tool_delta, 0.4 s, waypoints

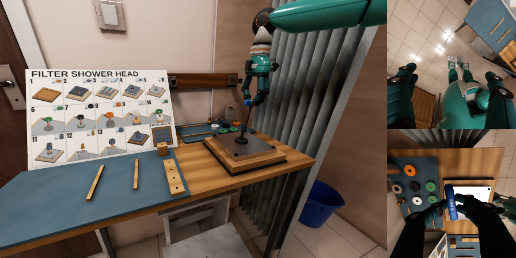R 210 95 502, -2 100 0, 36 0 -93, 10, tips 0 -14 145, 12 13 146, -12 15 146. L -298 -135 -91, 5 100 6, 59 -7 81, 126, tips 0 75 145, 12 -74 147, -12 -74 147. Base. Head -52 22. Camera 254, 0 37 93, 100 0 0

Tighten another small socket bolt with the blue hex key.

R500499502500500500490t500519491i500487495m500479490 L500500500 B500500500
